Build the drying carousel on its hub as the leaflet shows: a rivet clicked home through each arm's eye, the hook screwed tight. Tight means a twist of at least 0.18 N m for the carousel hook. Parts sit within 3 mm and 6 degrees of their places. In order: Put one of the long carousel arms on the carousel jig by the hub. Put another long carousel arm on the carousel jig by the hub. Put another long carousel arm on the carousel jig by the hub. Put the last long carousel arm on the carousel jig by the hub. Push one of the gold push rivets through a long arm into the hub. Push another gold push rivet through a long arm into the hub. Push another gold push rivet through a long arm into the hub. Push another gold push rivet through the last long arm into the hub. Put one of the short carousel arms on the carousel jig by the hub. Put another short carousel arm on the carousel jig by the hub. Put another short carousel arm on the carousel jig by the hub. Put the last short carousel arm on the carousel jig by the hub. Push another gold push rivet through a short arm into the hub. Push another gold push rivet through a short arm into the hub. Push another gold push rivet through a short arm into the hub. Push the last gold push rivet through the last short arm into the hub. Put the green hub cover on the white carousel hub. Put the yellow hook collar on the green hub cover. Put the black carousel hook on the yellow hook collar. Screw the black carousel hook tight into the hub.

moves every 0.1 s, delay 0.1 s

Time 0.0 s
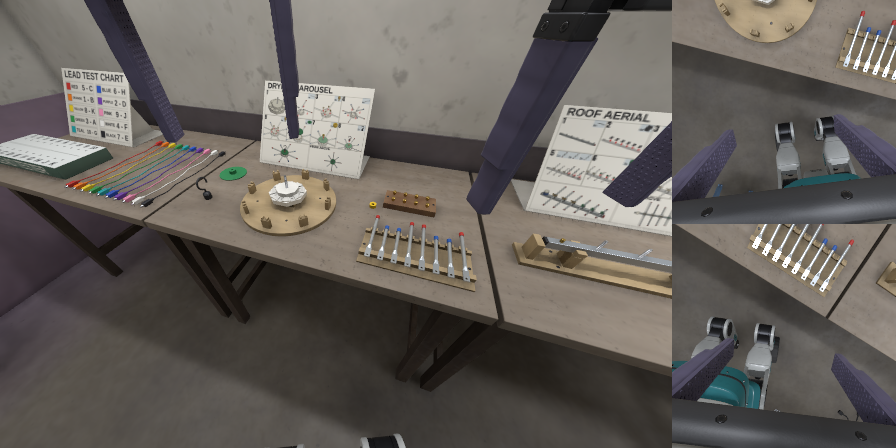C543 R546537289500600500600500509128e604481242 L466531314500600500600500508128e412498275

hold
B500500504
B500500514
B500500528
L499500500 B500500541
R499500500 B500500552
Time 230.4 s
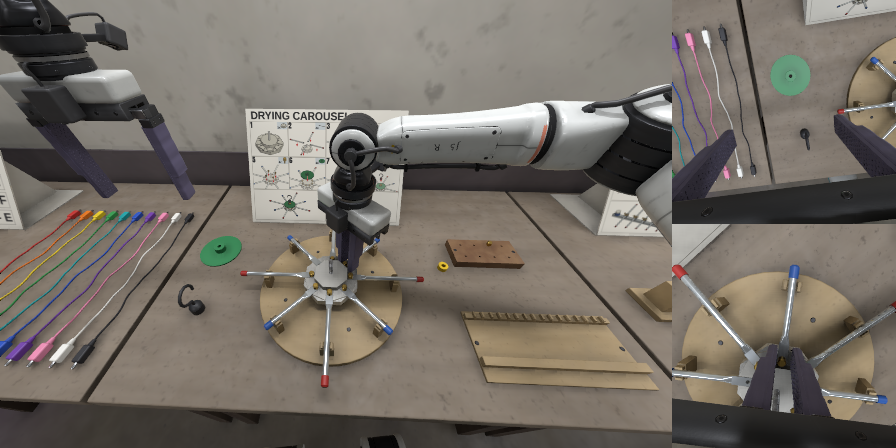C543 R503604321500600500568500427018e575527301 L416561326500600500600500497128e382512261

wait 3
R500498500
R500495500
R500489501
R501485502
R505483504
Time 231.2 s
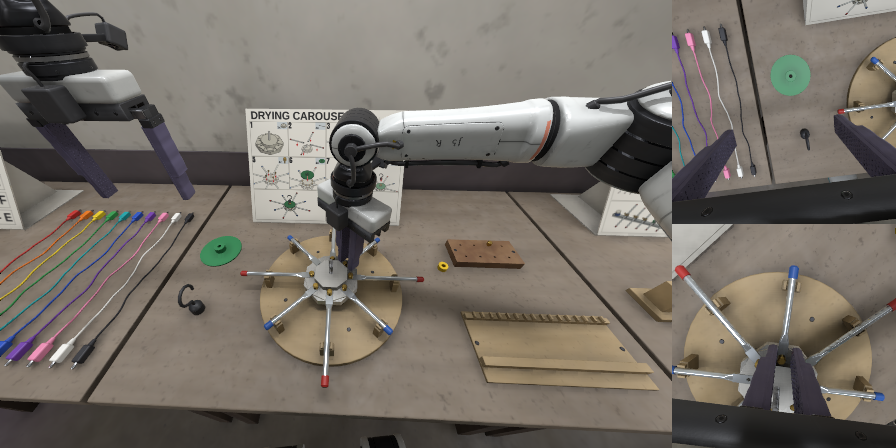C543 R503602321500600500568500427018e575526301 L416561326500600500600500497128e382512261

R511485506500499500500
R519489508500497500500
R525494509500494500500
R531498509500492500500
R536501508500491500500
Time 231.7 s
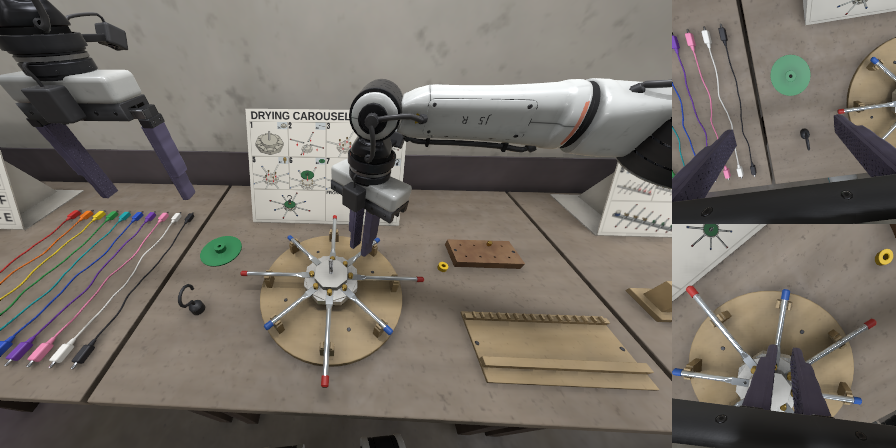C543 R511595325499600500572500430018e582524298 L416561326500600500600500497128e382512261

R539503508500490499500
R541504508500490499500e528503487
R543503509500491500500e529503484
R545502510500491500500e528504483
R545501512500490499500
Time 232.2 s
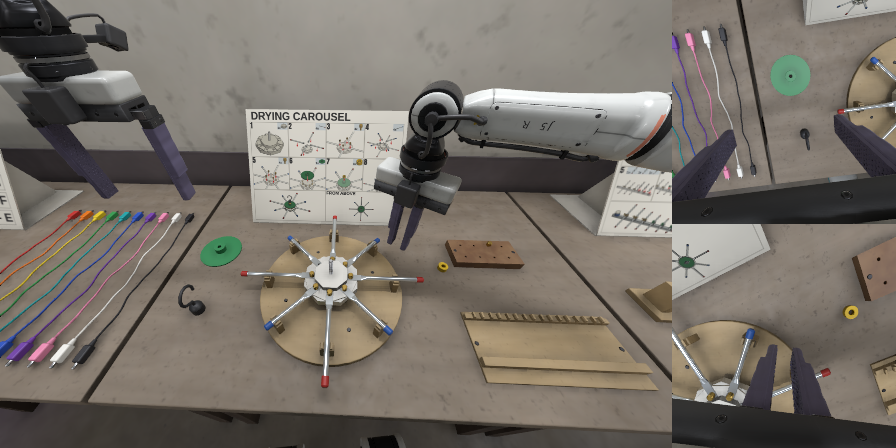C543 R532596330499600500583501444018e598526291 L416561326500600500600500497128e382512261

R545499513500490499500
R546501512500491500500
R548502512500491500500
R549502511500491499500
R547501510500491499500
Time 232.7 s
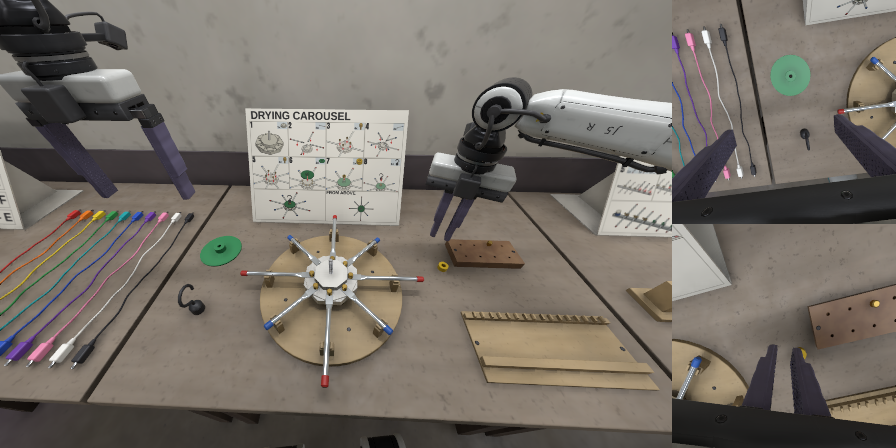C543 R558596336499600500592501460018e611530282 L416561326500600500600500497128e382512261

R543500509500490499500
R541499509500490499500e509499489
R539500508500491499500
R537501507500491500500
R531508506500490500500
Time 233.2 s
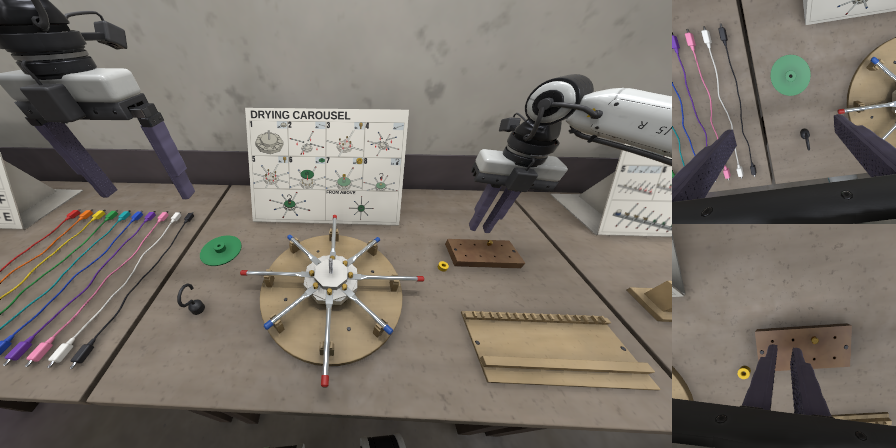C543 R581596341500600500597500477018e617531275 L416561326500600500600500497128e382512261

R523515505501490499500
R512521502501491499500
R504523500500492500500
R501519500500494500500
R501513501
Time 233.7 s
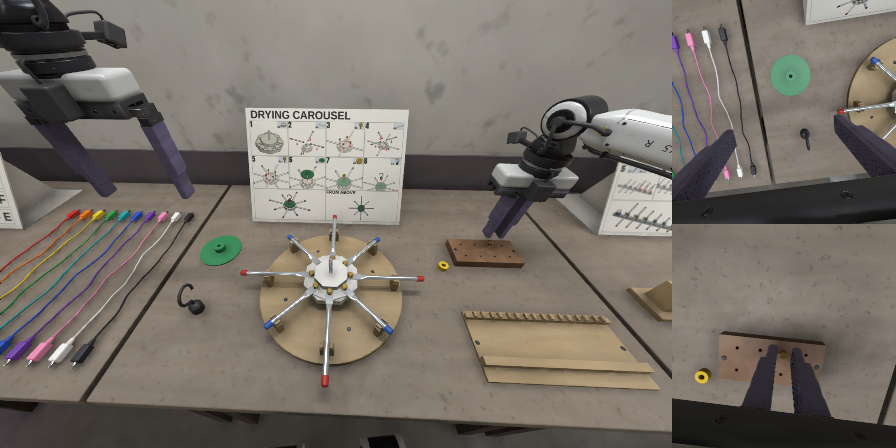C543 R592605343499600499600501495018e619535273 L416561326500600500600500497128e382512261

R501509500
R500506500
R500504499
hold
R500500500
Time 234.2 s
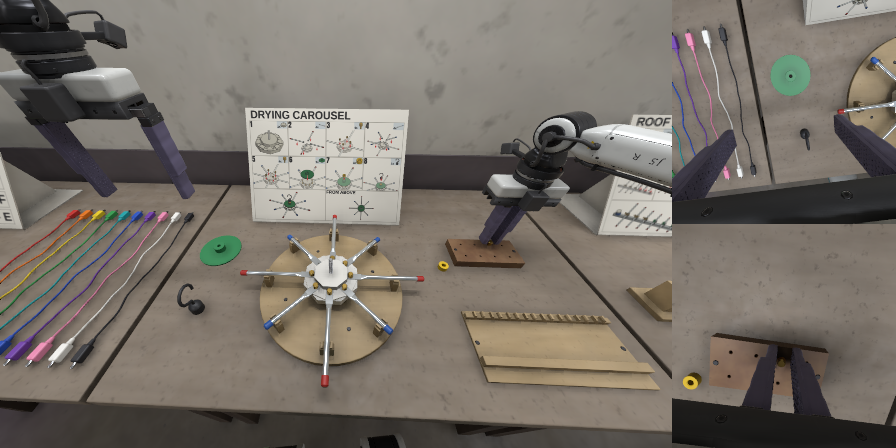C543 R592609343500600500600500497018e620537273 L416561326500600500600500497128e382512261

hold
hold
hold
R499499499
R498499498
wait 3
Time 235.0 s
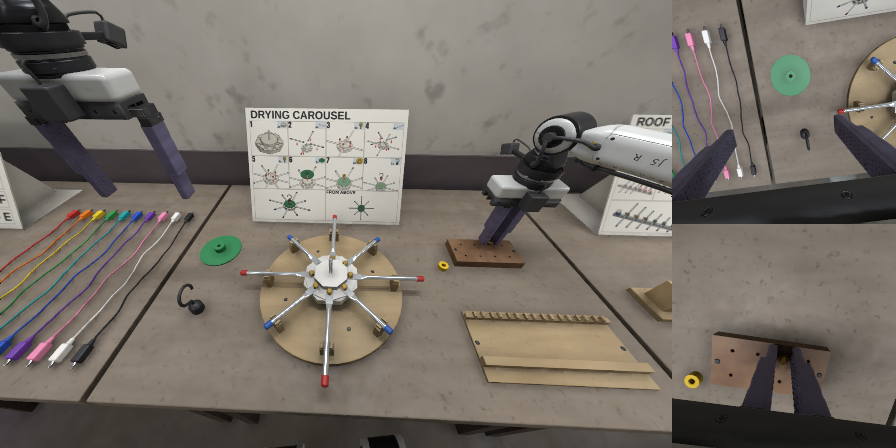C543 R591609343500600500600500497018e620536273 L416561326500600500600500497128e382512261

R500500500500500500482
hold
hold
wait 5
R499497499
R499494499
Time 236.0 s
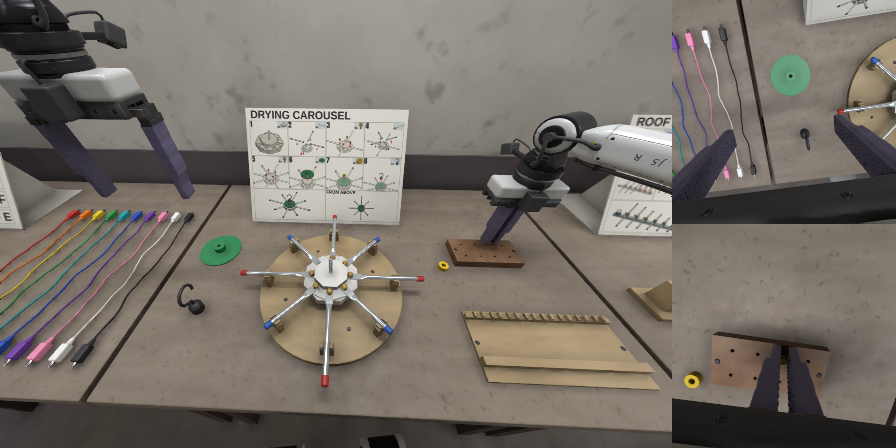C543 R591609343500600500600500497009e620536273 L416561326500600500600500497128e382512261

R499490500
R499488500
R499486500
R500485499
R500483500500497500500
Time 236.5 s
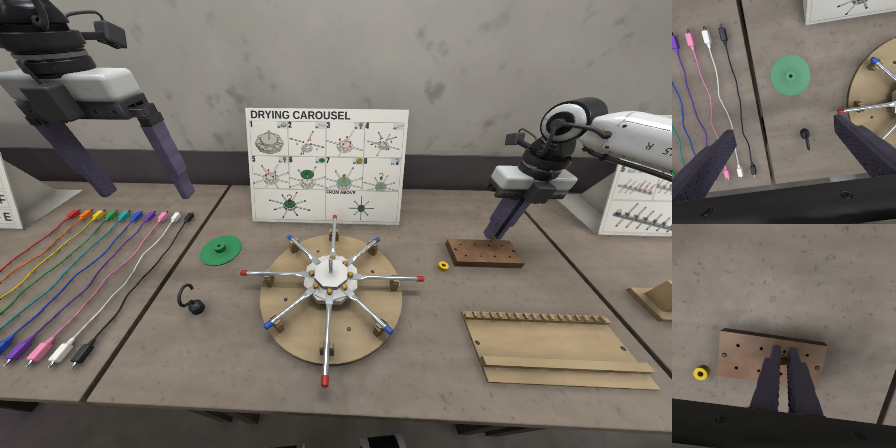C543 R591603343500600500600500497009e620535273 L416561326500600500600500497128e382512261

R498480500500493499500
R492480499499492499500e497490502
R484483497499492500500e496490504
R476490496500492500500
R470496495500492500500
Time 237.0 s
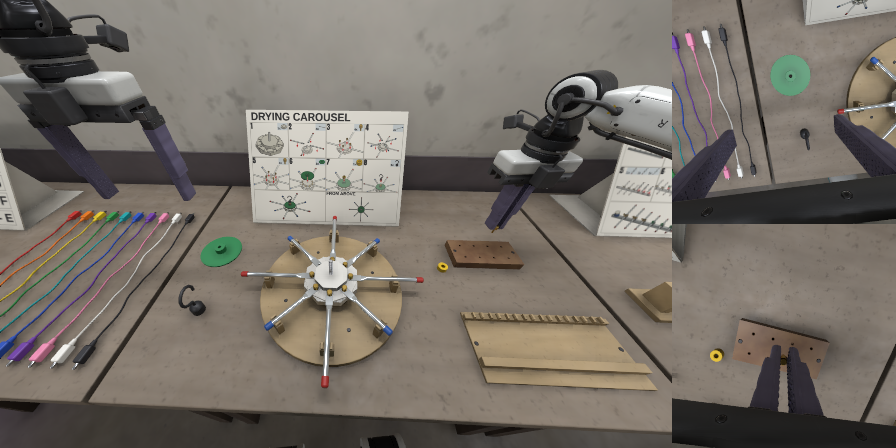C543 R587595342500600500600500508009e619532274 L416562326500600500600500497128e382512261

R466498496500492500500
R464499496499492501500
R462500496500492501500
R459500495500492500500
R457500494500492500500e484494514
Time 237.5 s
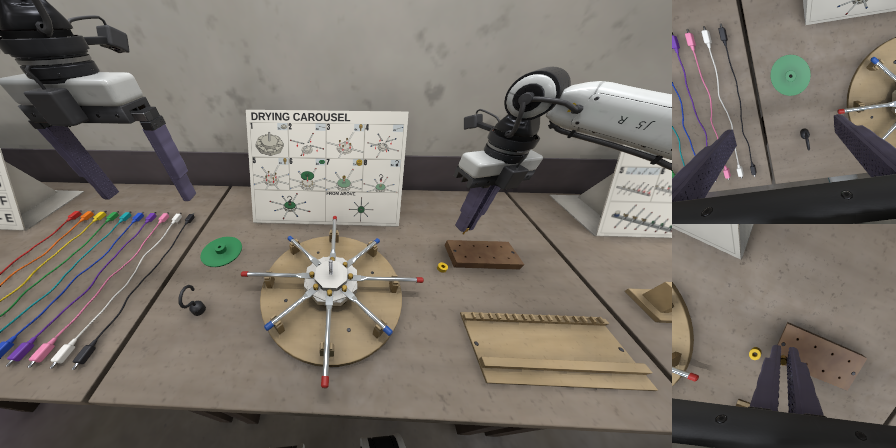C543 R567594339500600500597500525009e614531279 L416562326500600500600500497128e382512261

R457501493500492501500
R456499494500492501500
R455498495500492500500
R455499497500492500500
R455501498500492501500
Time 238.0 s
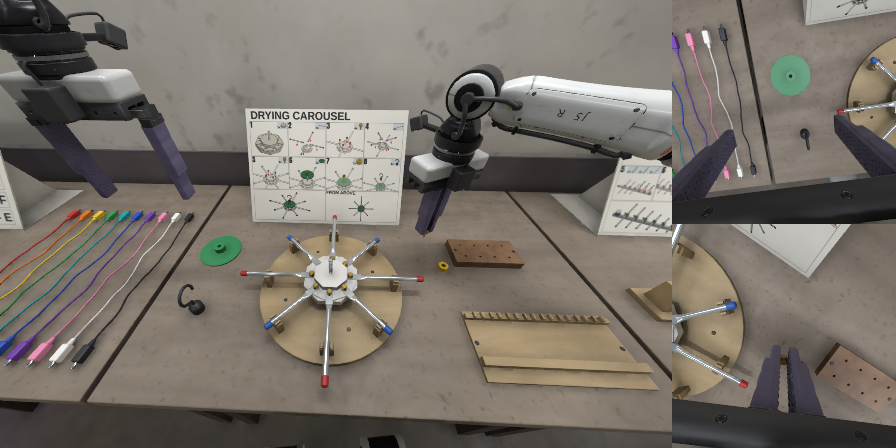C543 R542592336501600500592499540009e603528288 L416561326500600500600500497128e382512261

R456501496500492501500e471495516
R455500495500492500500
R455500495500492500500
R456501494500492501500
R458500495500492501500
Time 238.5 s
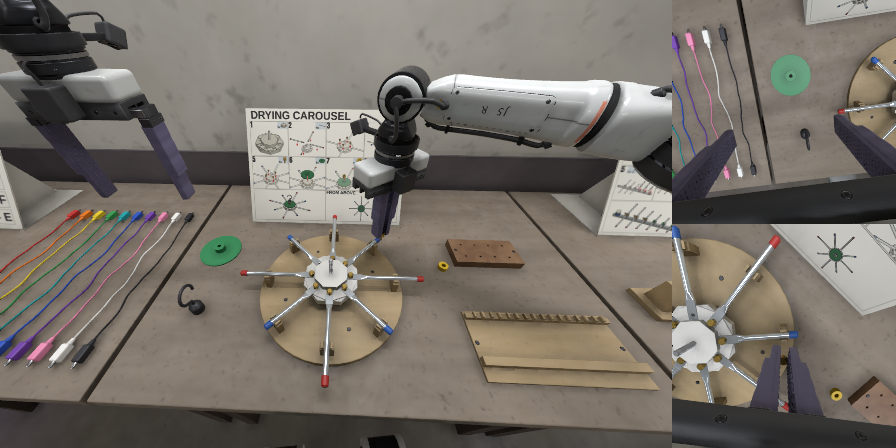C543 R518593333501600499585500553009e586526297 L416561326500600500600500497128e382512261

R460500497500492501500
R461501497500492501500
R463501496501492500500
R466500494501493500500
R469500492501494501500
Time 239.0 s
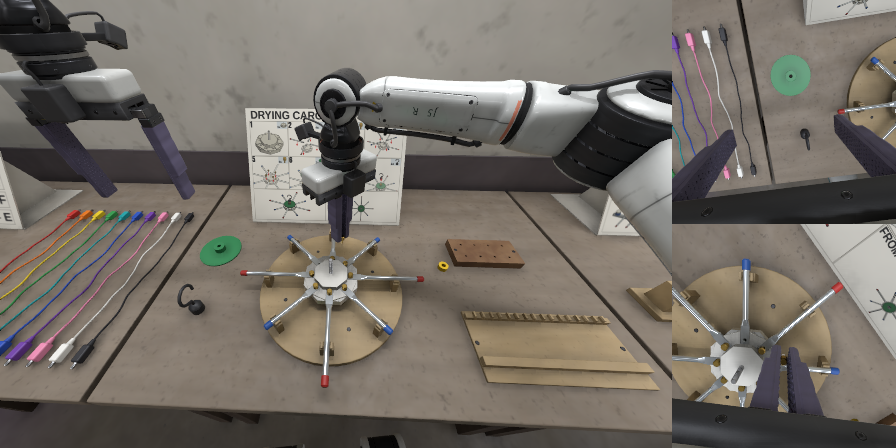C543 R497593330501600499576500565009e568526302 L416561326500600500600500497128e382512261

R474501488
R480503485e486497500
R489508485
R497511488
R500511493
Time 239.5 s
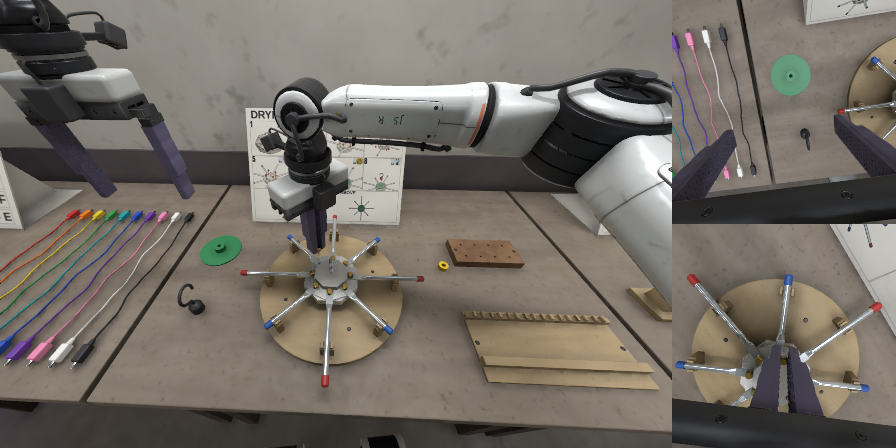C543 R486595324500600500573500568009e559526303 L416561326500600500600500497128e382512262

R500507497
R500504499
R500503500
R501502500
hold
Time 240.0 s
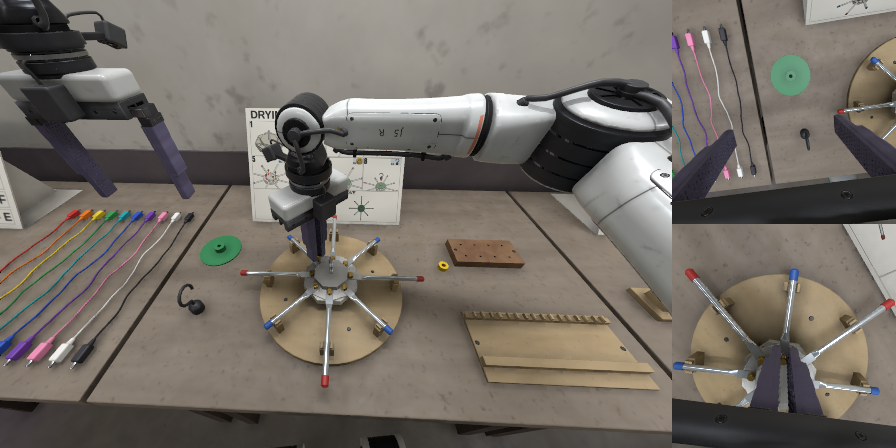C543 R486598322500600500573500568009e559527303 L416561326500600500600500497128e382512261

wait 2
R500501500
R500502500
R500503500
R500503499
hold
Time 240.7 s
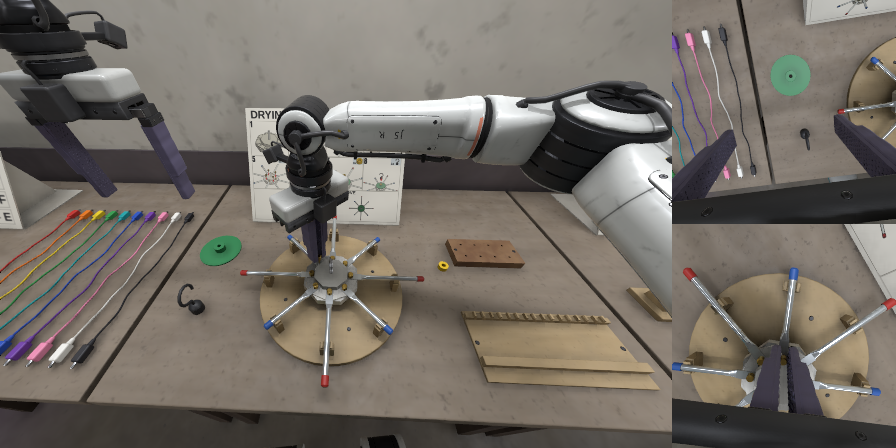C543 R486599322500600500573500568009e559528303 L416561326500600500600500497128e382512261

hold
R500500500
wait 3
R500500499
R500501499
R500502501
R500502501
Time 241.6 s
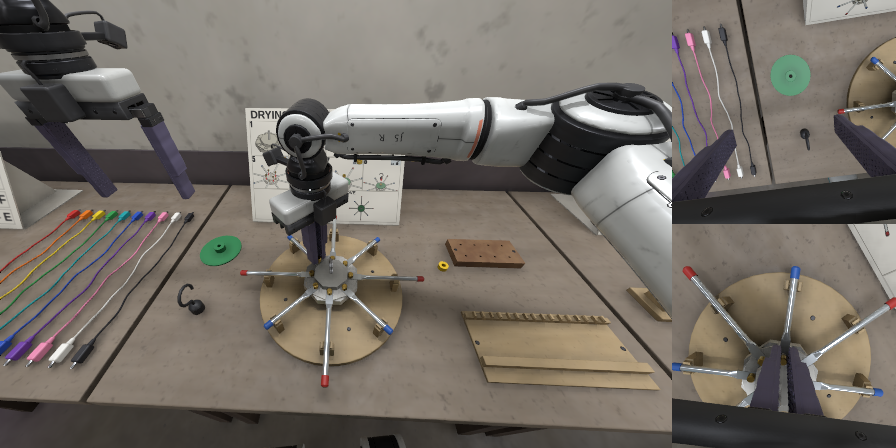C543 R486600322500600500573500568009e559528303 L416561326500600500600500497128e382512261

R500503500
R500503500
R499503500
R499504500
R499505500
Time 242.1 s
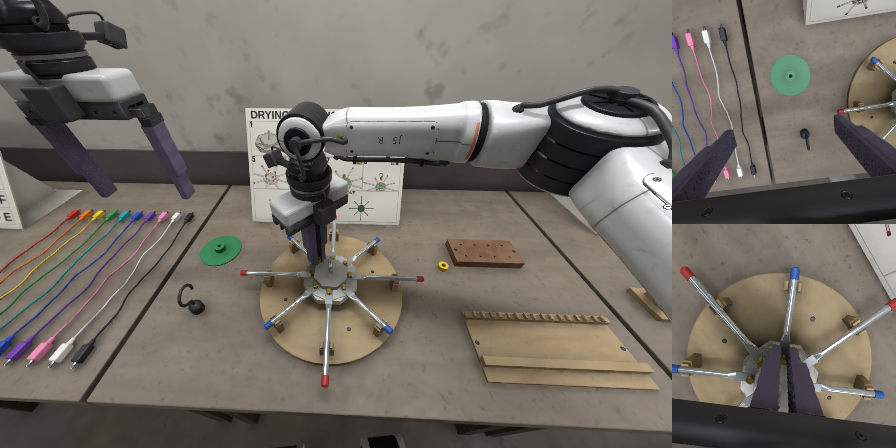C543 R486601322500600500573500568009e559529303 L416561326500600500600500497128e382512262

R500505500
R500505500
R500500500
hold
hold
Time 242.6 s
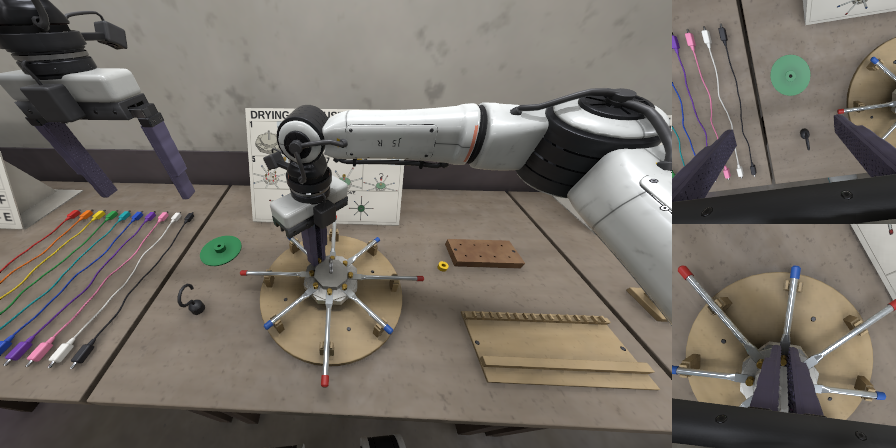C543 R486602322500600500573500568009e559529303 L416561326500600500600500497128e382512261

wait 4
R499501500
R499503500
R499504500
R500505500
R500506500
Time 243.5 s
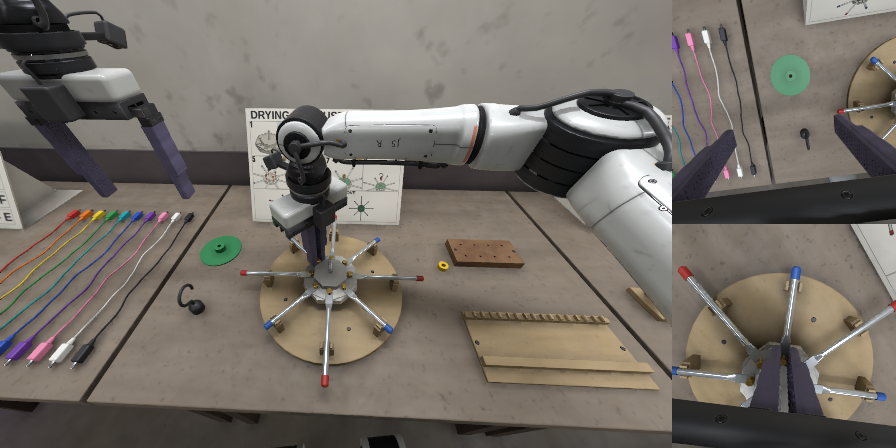C543 R486602322500600500573500568009e559529303 L416561326500600500600500497128e382512262

R500507500
R500508500
R500509500
R500508499
R501507499
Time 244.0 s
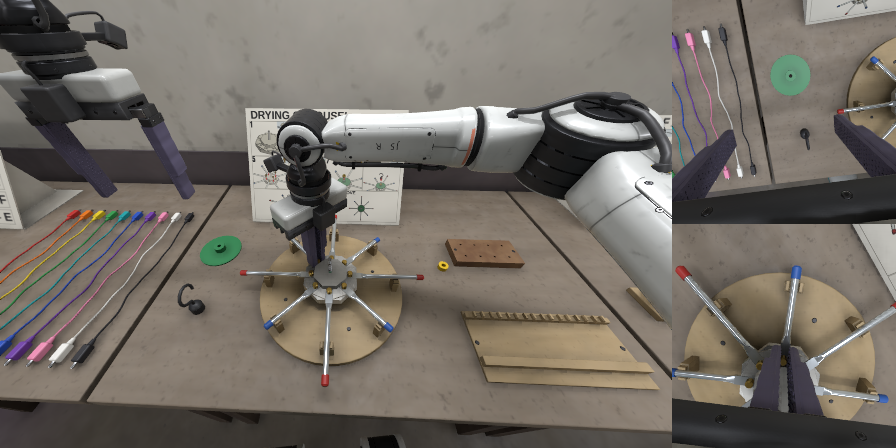C543 R486603322500600500573500568009e559530303 L416561326500600500600500497128e382512262

R501508499
hold
hold
R501507500
R501505500
R500503500
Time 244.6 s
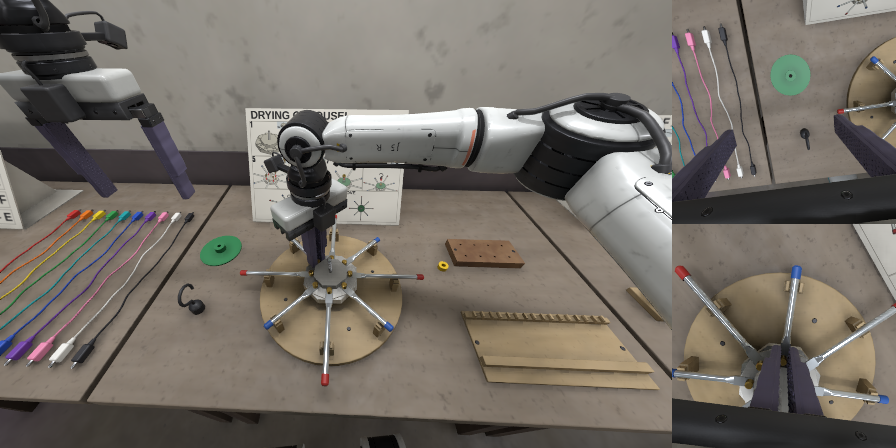C543 R486603322500600500573500568009e559530304 L416561326500600500600500497128e382512262

R500502500
R500501500
R500500500
hold
hold
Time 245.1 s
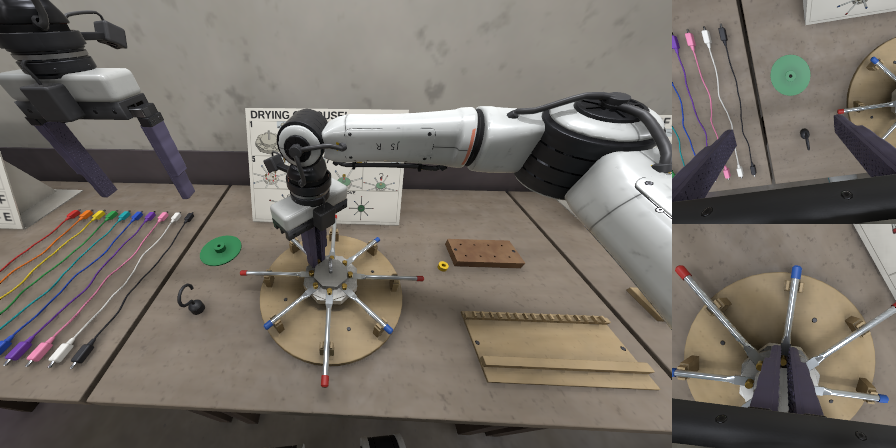C543 R486603322500600500573500568009e559530303 L416561326500600500600500497128e382512261

hold
R500500501500500500514
R500500501500500500509
hold
hold
hold
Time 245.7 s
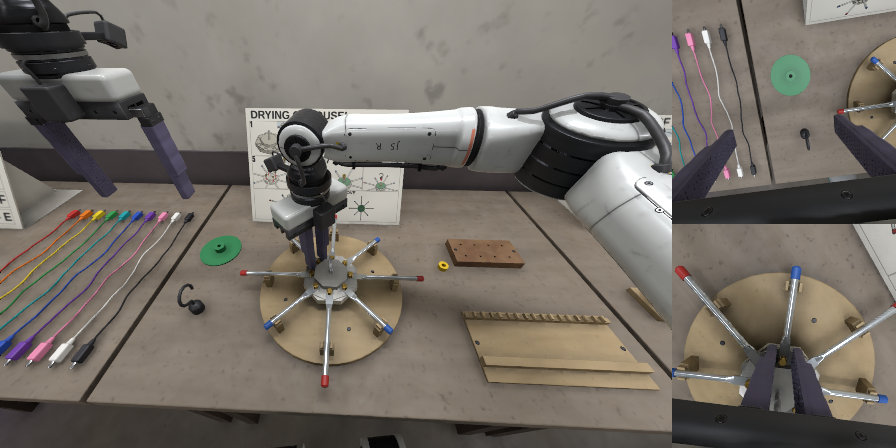C543 R486603322500600500573500568019e559530303 L416561326500600500600500497128e382512261

hold
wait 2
R500498500 L500503501500497500495
R500494500 L501507503500495500490
R499489501 L502508503500494500500
R499486501 L502508503500494500485
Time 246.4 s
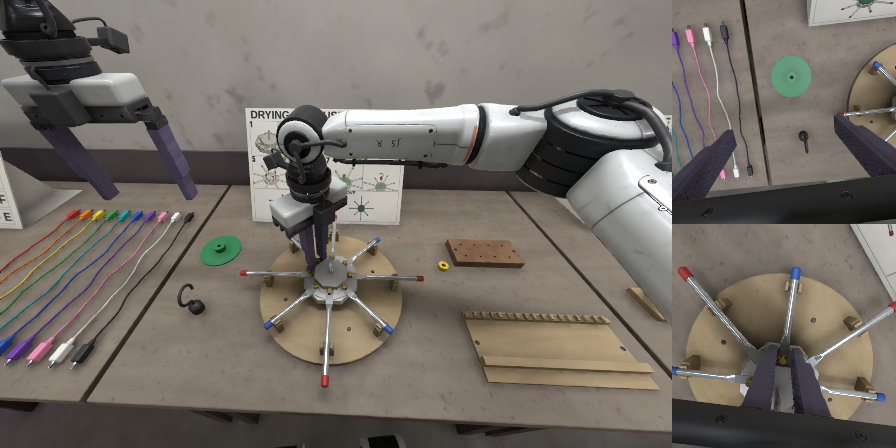C543 R486601322500600500573500568018e559530303 L416563326500600500600500502128e382512262

R497484503 L501509504500494500500
R497485506500501500505 L501510505500494500494
R503489510500505500500 L501511505500494500500
R512492514500510500500 L501512505500494500495
R521497514500514500500 L502512505500494500500
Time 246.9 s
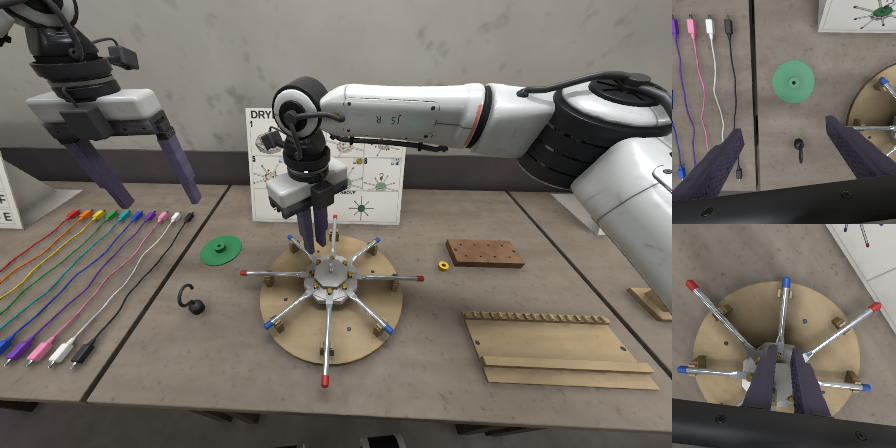C543 R485594325500600500575500566018e558526303 L417567328500600499599500513107e383514264

R527501510500516500500 L502513504500494500495
R530502505500518500500 L503513504501494500500
R532501502500518500500 L503513504501494500495
R534502500500517499500 L502513505500494500500
R536503499499517499500 L503514505500494500494
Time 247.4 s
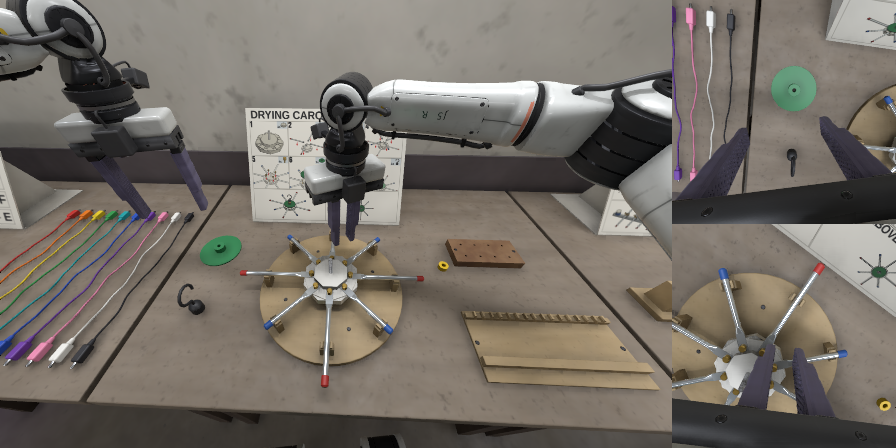C543 R502594330499600500593500537023e570526302 L418575331500600500597500525092e383516265

R538503500499518500500e533498490 L503514506500494500500
R540503500500518500505e534498488 L503514506500494500495
R540503499500517500500e533500487 L502515506500494500500
R539502498499517500500 L502515506500495500495
R538503498499517499500 L503514506500494500500
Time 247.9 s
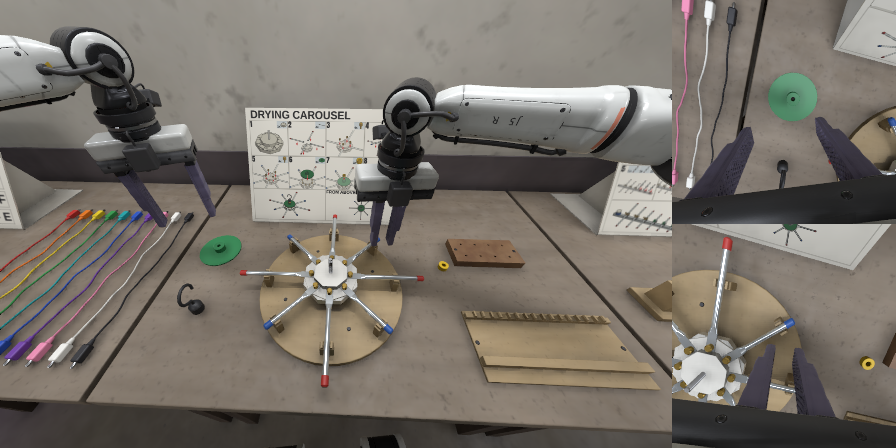C543 R523596330499600500600501504028e589526296 L420583334500600499593500536076e385519268

R538504499500517499500 L503514506501494500495
R539503499500518500500 L502514506501494500500e503502503
R538502498500518500500 L502515505500494500495e503502504
R536503498499517499500 L502515505500494500500e503504505
R533503497499517499500 L501516505500494500495
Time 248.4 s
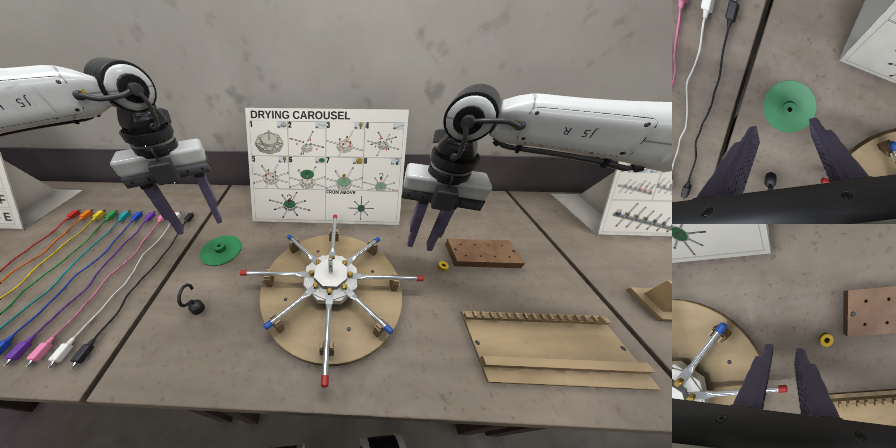C543 R544597329499600500596501471028e605528287 L421591337500600500589500547066e386521271

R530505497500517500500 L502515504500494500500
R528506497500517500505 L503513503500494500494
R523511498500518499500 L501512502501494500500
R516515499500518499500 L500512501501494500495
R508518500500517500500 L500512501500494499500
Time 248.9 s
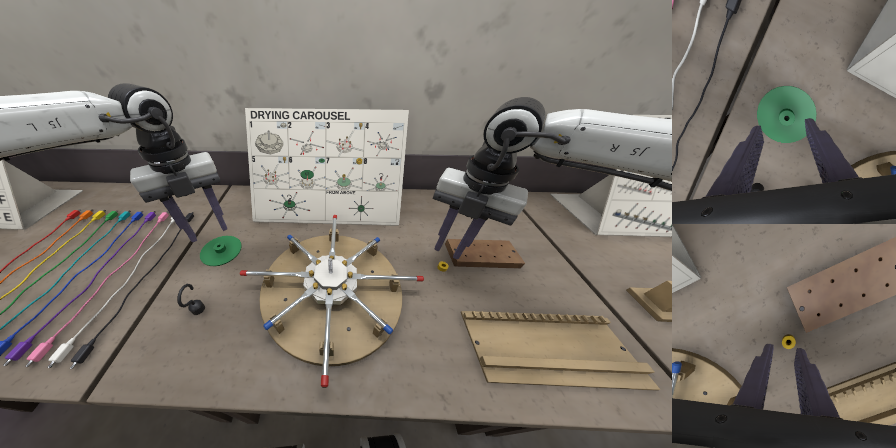C543 R558602328500600500581500441028e615530278 L422599339500600500582500557050e388524273

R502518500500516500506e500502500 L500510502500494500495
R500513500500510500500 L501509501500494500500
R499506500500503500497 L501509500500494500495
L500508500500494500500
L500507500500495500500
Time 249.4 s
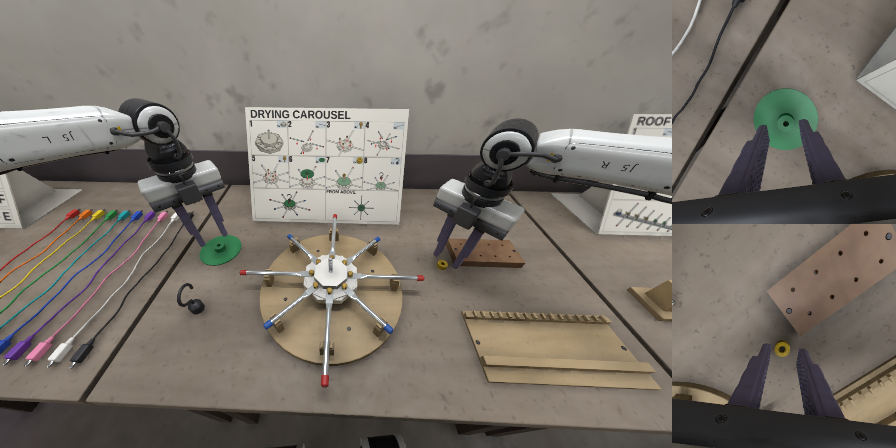C543 R560608328500600500568500427033e616532278 L422604339500600500575500566040e388526274

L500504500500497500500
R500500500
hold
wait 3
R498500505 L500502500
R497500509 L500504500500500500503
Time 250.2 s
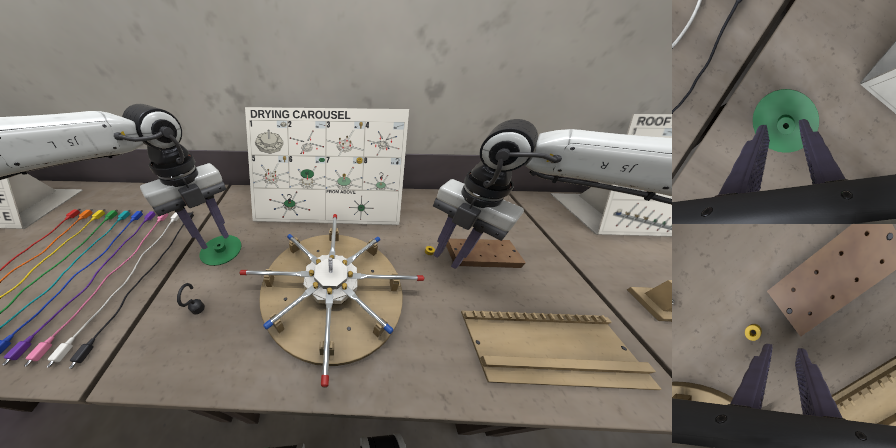C543 R560608328500600500568500427031e615532278 L422605339500600500573500569040e388527274

R495500513 L500506500
R494499516 L501506500
R493500518 L501507500
R493502517 L500507500500500500495
R495506514 L500507500
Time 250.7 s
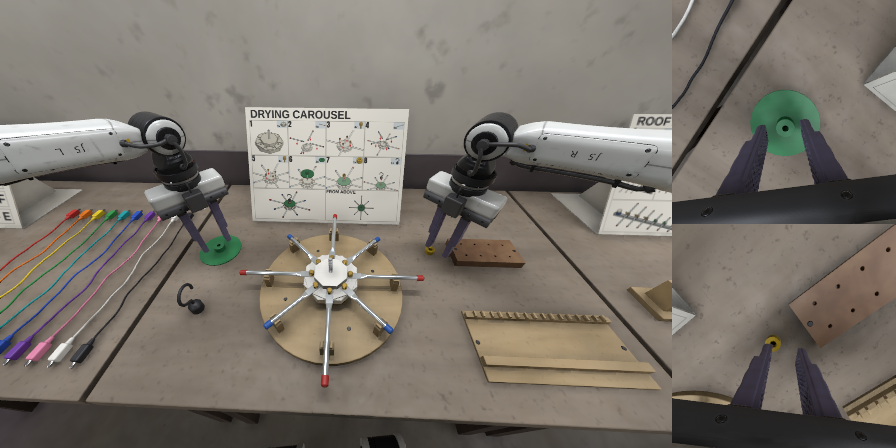C543 R557608336500600500568500427031e610532283 L422609339500600500573500569043e388528275

R497509510 L500506500500500500494
R499511505 L500506501
R500512501 L500505501
R500509500 L500504500
R500505499 L500503500
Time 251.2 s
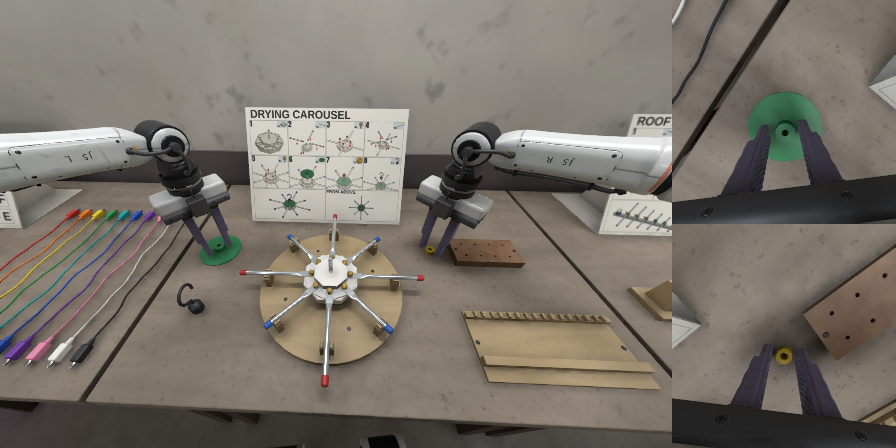C543 R555613340500600500568500427031e607534286 L422612339500600500573500569037e388529275

R500502499 L499502500
hold
L500500500
hold
R500500500500500500469 L500500500500500500463
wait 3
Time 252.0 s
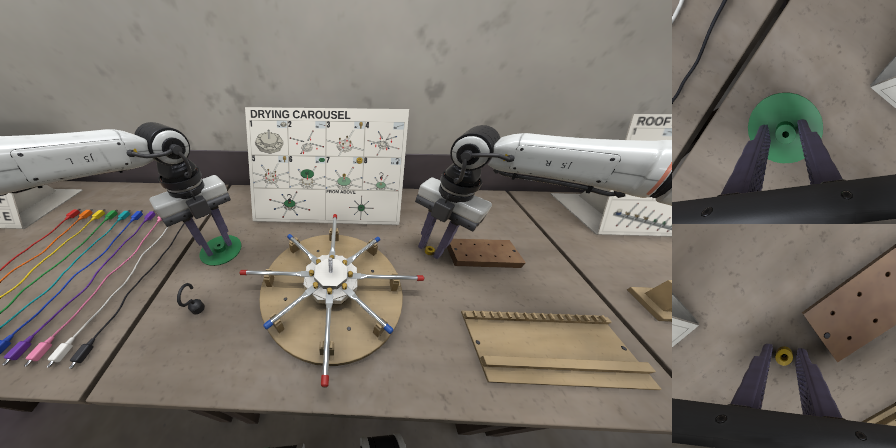C543 R555614340500600500568500427031e607534286 L422612339500600500573500569037e388530275

hold
hold
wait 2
L501492500e501493499
L501483501
L500477501500498500500
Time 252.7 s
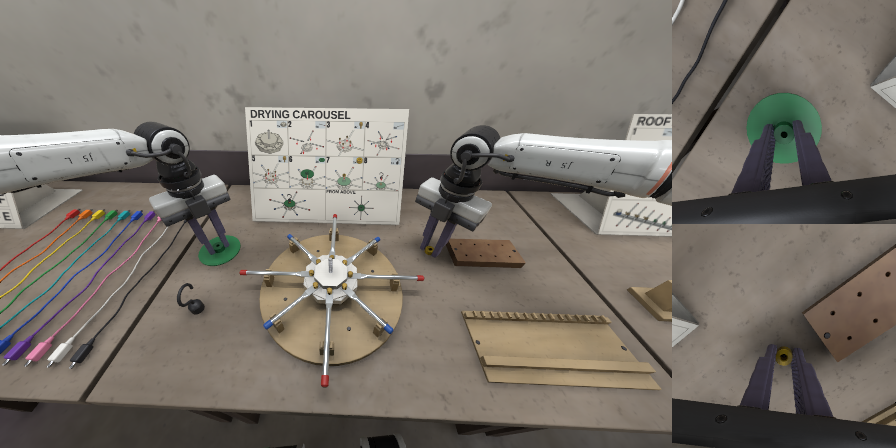C543 R555614339500600500569500427020e607534286 L422611339500600500573500569024e388529275

L499475500500496500500
L499472500500493500500
L501470500500490500500
L503468499500488500500
L506467497500488500500
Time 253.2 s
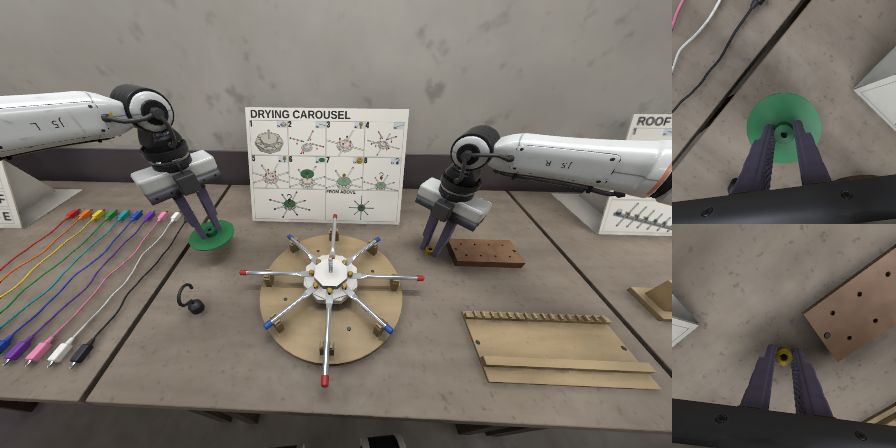C543 R555614340500600500569500427020e607534286 L422597340500600500565500576024e388523273

L515471494500488500500
L526476490499488500500e509483501
L533484488499488500500e511484503
L537492487500488500500
L539497487500488500500
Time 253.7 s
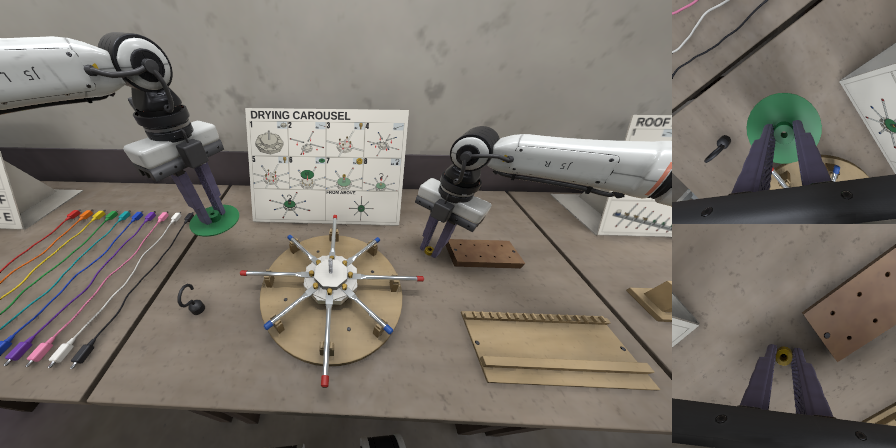C543 R555614340500600500568500427020e607534286 L433583336500600500546500589024e392515273

L541499486500488499500
L540499486500488499500
L538498485500488500500
L538497485500488500500e519489506
L539497485500488499500e521489506
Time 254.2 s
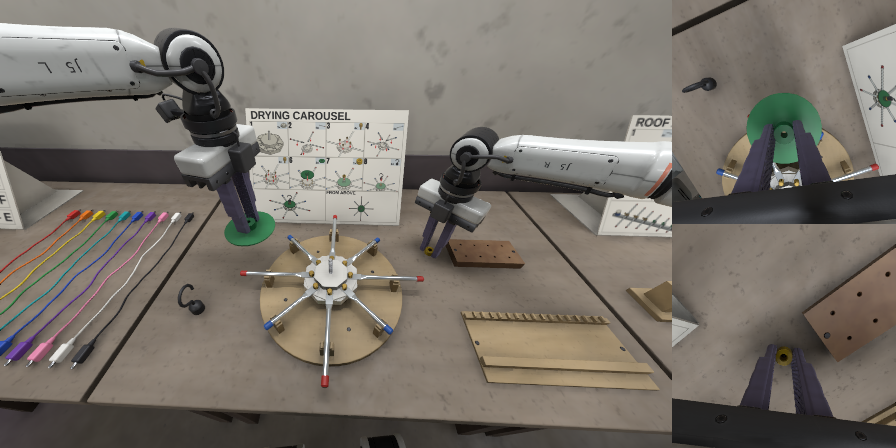C543 R555615340500600500569500427020e607534286 L452582329500600500527500596024e400511277

L538499487500488499500e522491506
L536499488500488499500
L534499488499488500500
L532499487500489500500
L531500488500489499500
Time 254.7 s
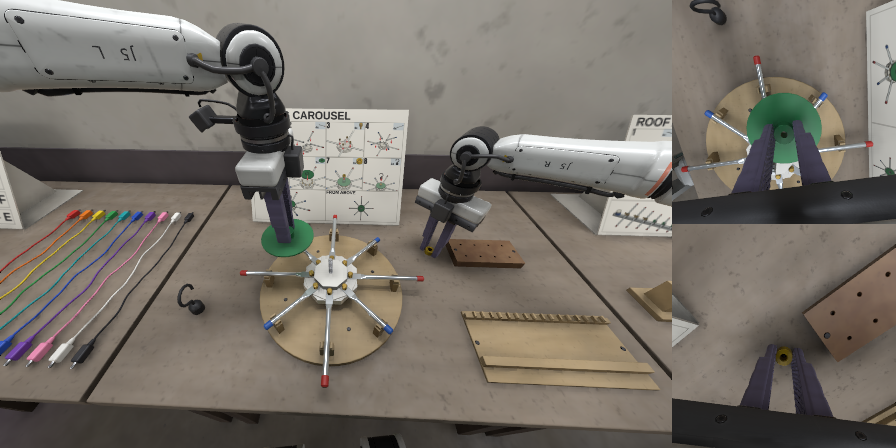C543 R555614340500600500569500427020e607534286 L475581321500600500501500600024e413506281

L529500488500488499500
L527500489500488500500
L525501491500488500500
L519506493500488499500
L512511495500489499500
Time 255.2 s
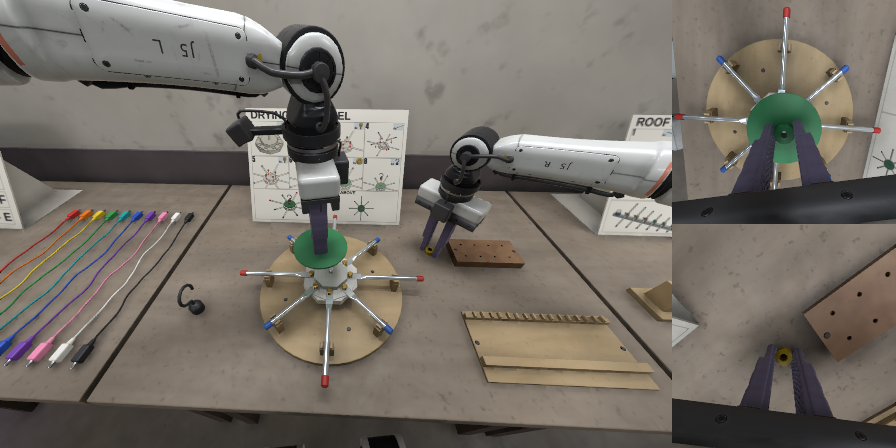C543 R555614340500600500569500427020e607534286 L489581315500600500481500598024e424503282

L505510497500493500500
L501506499
L500504500
hold
L500501500
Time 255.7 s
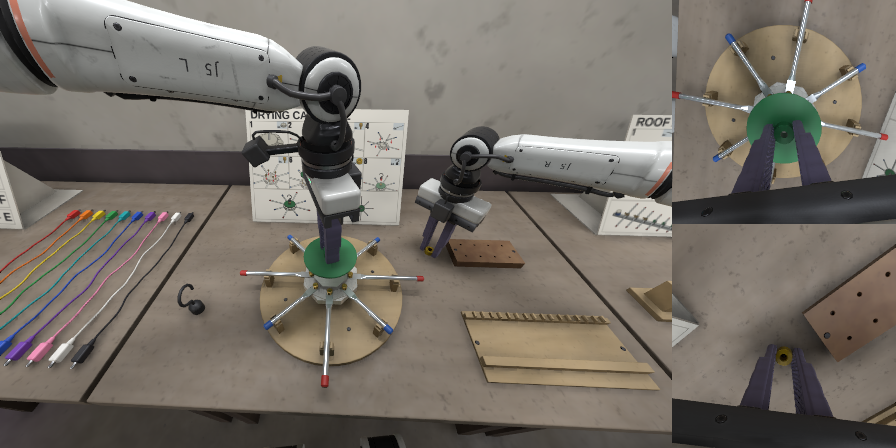C543 R555614340500600500569500427020e607534286 L494586313500600500468500595024e426504283

hold
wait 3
L500501499e501497498
hold
L500502499
L500502500
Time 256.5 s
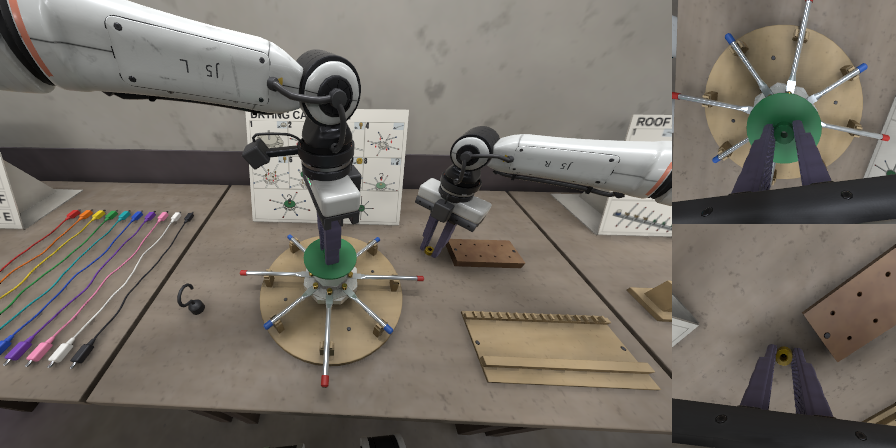C543 R555614340500600500568500427020e607534286 L494586313500600500468500595024e427503283

L500502500
L500503500
L500504500
L500503501
L500503500
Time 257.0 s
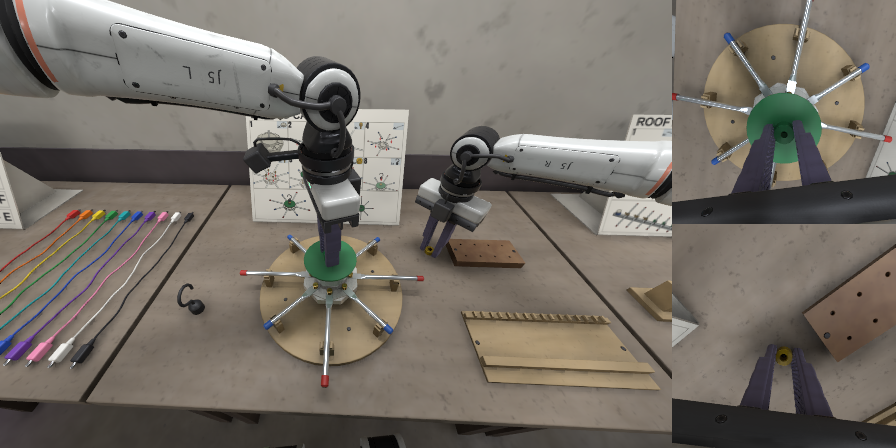C543 R555614340500600500569500427020e607534286 L494588313500600500469500595024e427504283

L500503500
L499503500
L500504500
L500504500
L500504500
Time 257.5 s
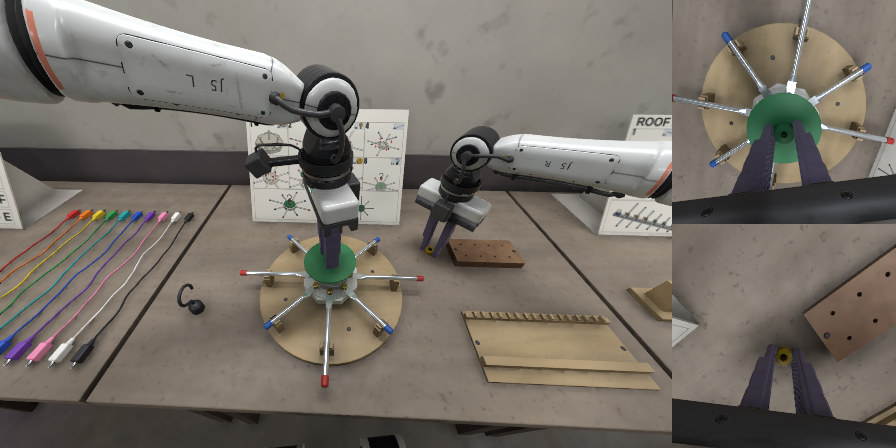C543 R555614340500600500569500427020e607534286 L494589313500600500469500595024e427505284

L500504499
L500503499
hold
hold
hold
L500502500
